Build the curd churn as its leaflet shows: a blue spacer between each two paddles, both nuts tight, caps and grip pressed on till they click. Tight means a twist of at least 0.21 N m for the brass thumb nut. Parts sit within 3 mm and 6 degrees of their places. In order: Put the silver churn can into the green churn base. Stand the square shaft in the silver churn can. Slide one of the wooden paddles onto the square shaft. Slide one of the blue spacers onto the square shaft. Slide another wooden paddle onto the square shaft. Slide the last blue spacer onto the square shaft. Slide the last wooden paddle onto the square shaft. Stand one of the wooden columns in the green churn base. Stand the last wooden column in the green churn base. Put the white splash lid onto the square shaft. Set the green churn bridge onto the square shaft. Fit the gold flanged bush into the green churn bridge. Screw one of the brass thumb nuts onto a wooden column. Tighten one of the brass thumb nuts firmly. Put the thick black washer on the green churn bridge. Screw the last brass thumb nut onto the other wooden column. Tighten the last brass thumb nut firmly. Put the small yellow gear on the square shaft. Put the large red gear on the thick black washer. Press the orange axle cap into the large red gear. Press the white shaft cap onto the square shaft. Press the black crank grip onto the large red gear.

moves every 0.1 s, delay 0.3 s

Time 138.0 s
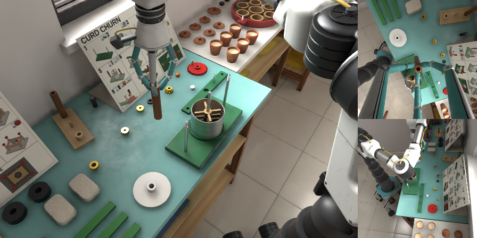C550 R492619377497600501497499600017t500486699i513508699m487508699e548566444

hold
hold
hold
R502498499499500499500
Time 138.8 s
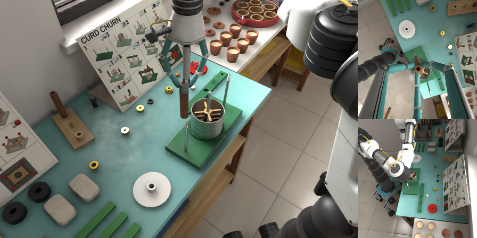C550 R506613373499600500497500600017t500486699i513508699m487508699e552565445

R503500495502500501500
R504501493
R505501492502501502500
R506501492502500502500t500511497i482488492m518494494
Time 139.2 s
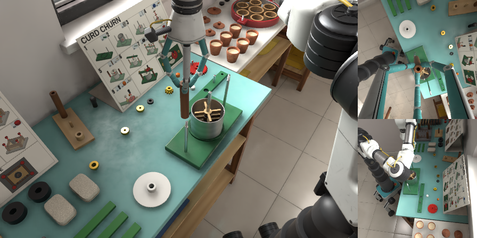C550 R506614373499600500497500600017t500486699i513508699m487508699e551565445

R506501492502500502500
R505502493502500501500
R504503494
R503505495501500501500i480490491m515493494
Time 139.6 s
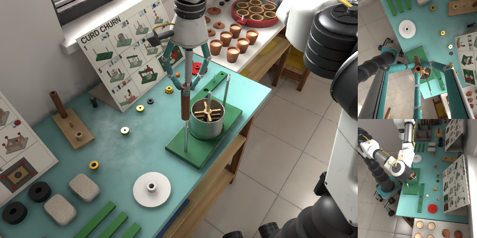C550 R507614371497600503498497600017t500486699i514508699m487508699e549565444

R503506497
R502506498
R502506498
R502506498
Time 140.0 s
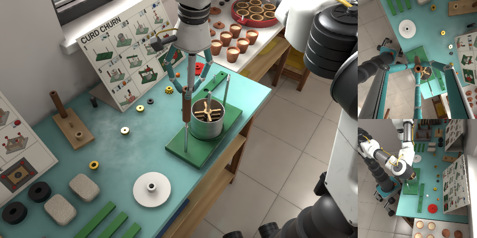C550 R508616370496600504498496600017t500486699i514508699m488508699e548566444

R502507499
R501498499
hold
hold
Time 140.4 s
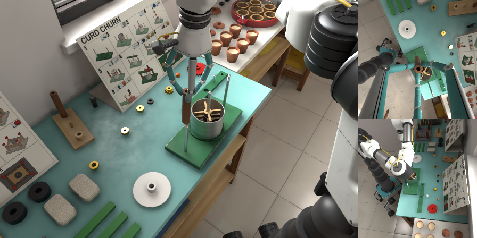C550 R508617370496600504498496600017t500486699i514508698m488508698e548566444

hold
R502498499
hold
R502497499
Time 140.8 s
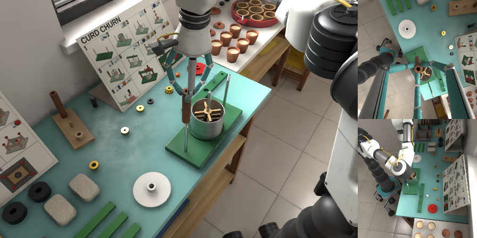C550 R508617370496600504498496600017t500486699i514508699m488508698e548566444

R503492498
R505487496
R509488493
R512492490
R511496492
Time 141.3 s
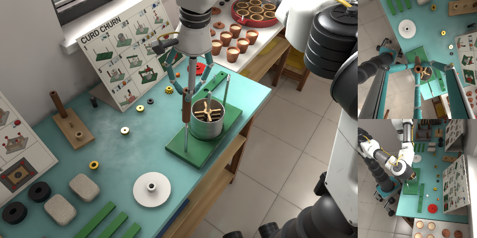C550 R508616370496600504498496600017t500486699i514508699m488508698e548566444

hold
hold
hold
hold
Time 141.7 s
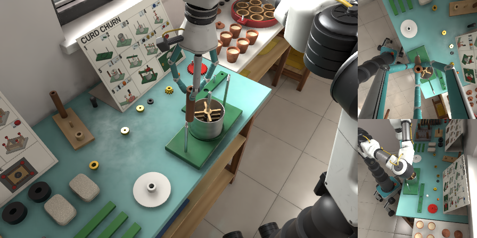C550 R511614368496600504498496600017t500486699i514508699m488508698e546566443

R501500499
R499501500t501511496i480490492m514493495
R497502501
R496502501
R496502501
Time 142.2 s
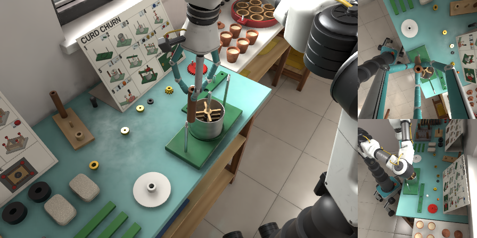C550 R511614368496600504498496600017t500486699i514509699m487508698e546566443

R496503501
R497503501t501510497i481489493m516495495
R498504500
R499505500
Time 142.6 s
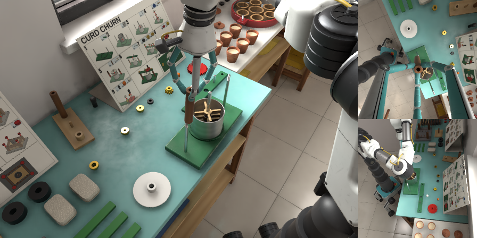C550 R509615368496600504498496600017t500487699i513509698m487507698e546566443

R500506499
R501506499
R502506499
R502506499
